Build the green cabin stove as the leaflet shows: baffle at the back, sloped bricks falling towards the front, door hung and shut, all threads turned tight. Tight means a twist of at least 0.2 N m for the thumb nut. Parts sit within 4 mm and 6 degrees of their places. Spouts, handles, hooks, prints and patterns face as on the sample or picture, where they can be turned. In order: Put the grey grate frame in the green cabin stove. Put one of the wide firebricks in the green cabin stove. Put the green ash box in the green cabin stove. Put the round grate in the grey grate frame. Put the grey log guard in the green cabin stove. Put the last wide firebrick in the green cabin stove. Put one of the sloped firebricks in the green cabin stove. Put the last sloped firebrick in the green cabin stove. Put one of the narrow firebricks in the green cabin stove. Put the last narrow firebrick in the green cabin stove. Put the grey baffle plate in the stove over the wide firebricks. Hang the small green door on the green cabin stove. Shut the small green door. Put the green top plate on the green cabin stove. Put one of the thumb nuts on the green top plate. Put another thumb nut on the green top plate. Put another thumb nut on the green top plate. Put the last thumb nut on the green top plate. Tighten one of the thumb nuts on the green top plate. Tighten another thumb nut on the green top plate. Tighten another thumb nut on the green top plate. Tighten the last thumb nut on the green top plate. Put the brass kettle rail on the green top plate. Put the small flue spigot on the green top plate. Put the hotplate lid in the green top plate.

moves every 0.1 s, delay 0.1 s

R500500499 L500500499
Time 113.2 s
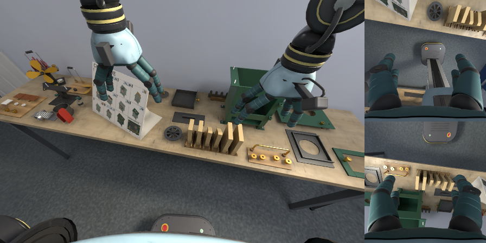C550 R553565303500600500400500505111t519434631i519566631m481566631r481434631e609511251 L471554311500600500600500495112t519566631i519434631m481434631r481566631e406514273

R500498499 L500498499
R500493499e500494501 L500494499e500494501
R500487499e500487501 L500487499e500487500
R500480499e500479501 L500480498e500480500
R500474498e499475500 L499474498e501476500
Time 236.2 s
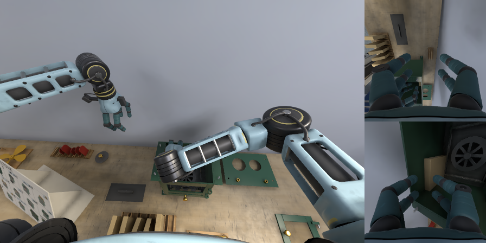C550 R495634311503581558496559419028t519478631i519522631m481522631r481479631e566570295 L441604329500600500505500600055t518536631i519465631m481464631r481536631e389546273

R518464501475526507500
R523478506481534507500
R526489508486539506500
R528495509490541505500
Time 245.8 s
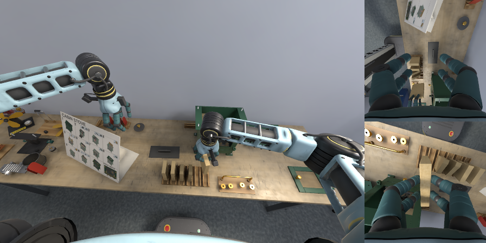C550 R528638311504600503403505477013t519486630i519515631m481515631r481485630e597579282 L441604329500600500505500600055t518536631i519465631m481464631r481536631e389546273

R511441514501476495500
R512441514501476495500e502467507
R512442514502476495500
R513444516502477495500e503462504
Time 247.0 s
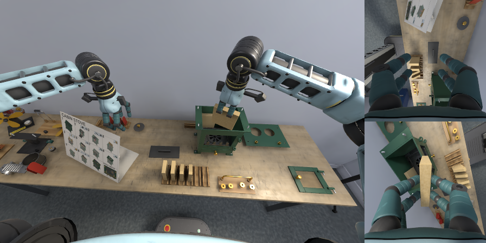C550 R546593337509598518455521413013t519486630i519515631m481515631r481485630e602553283 L441604329500600500505500600055t518536631i519465631m481464631r481536631e389546273

R536507547506477498500
R536510546506477498500
R531514540505479498500
R524519530504484499500
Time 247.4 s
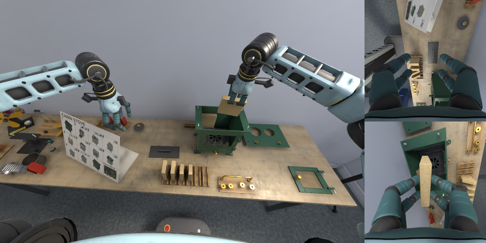C550 R558595354505597525480526405013t519486630i519515631m481515631r481485630e604554282 L441604329500600500505500600055t518536631i519465631m481464631r481536631e389546273

R515518518503490499500
R508511508
hold
hold
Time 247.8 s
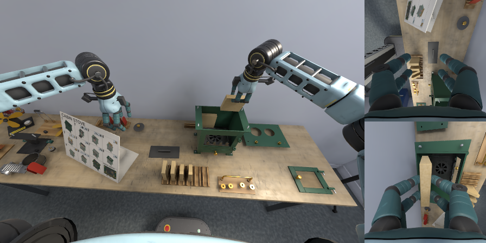C550 R564600362502596528495528404013t519486630i519515631m481515631r481485630e604556282 L441604329500600500505500600055t518536631i519465631m481464631r481536631e389546272

R500500498501500500500
hold
hold
hold
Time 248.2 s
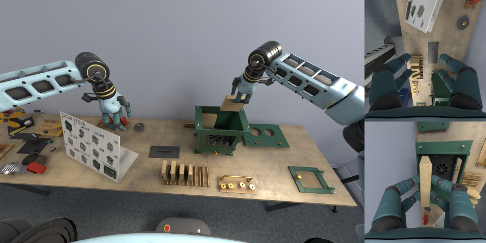C550 R564601363502596529495529405013t519486630i519515631m481515631r481485630e604557282 L441604329500600500505500600055t518536631i519465631m481464631r481536631e389546273

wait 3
R499498498
hold
hold
R500499498
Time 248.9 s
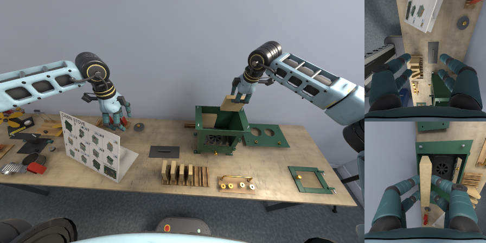C550 R564601363502596529495530405013t519486630i519515631m481515631r481485630e604557282 L441604329500600500505500600055t518536631i519465631m481464631r481536631e389546272

hold
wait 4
R500513499
R501528499500499500500
R501542499
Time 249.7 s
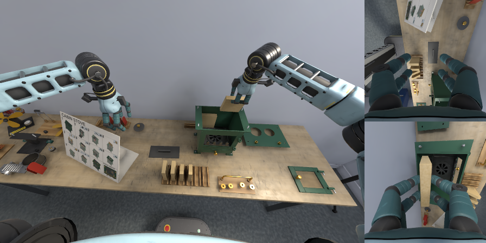C550 R564602363502596529495530405013t519486630i519515631m481515631r481485630e604557282 L441604329500600500505500600055t518536631i519465631m481464631r481536631e389546273

R502548499499499500500
R502549499499499501500
R502547499
R503542498
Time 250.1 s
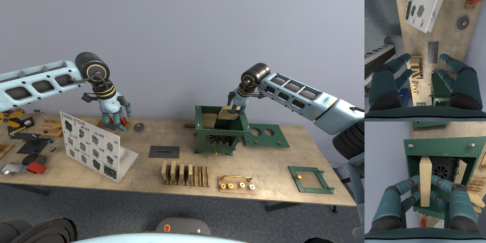C550 R564620363501596528497528404013t519486630i519515631m481515631r481485630e604563282 L441604329500600500505500600055t518536631i519465631m481464631r481536631e389546272

R504535498
R504529501
R503524504
R501520506
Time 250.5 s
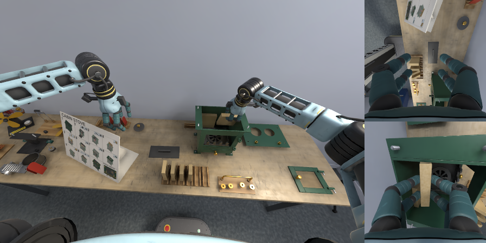C550 R566632364501596528497528404013t519486630i519515631m481515631r481485630e603569281 L441604329500600500505500600055t518536631i519465631m481464631r481536631e389546273

R501517507
R501516509
R501516509
R501516508
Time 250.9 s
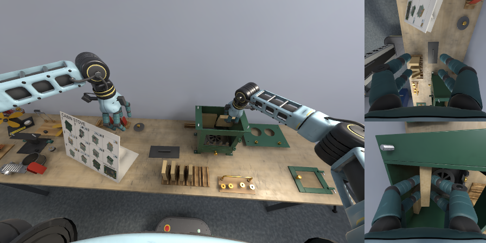C550 R566639367501596528497528404013t519486630i519515631m481515631r481485630e600571283 L441604329500600500505500600055t518536631i519465631m481464631r481536631e389546272

R501515508
R501513505
R500511502
R500509499
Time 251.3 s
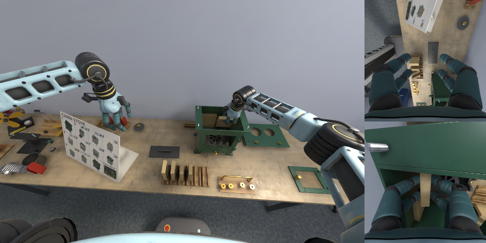C550 R566645369501596528497528404013t519486630i519515631m481515631r481485630e595574285 L441604329500600500505500600055t518536631i519465631m481464631r481536631e389546272

R500509499
R501508499
R500508499
R500505499
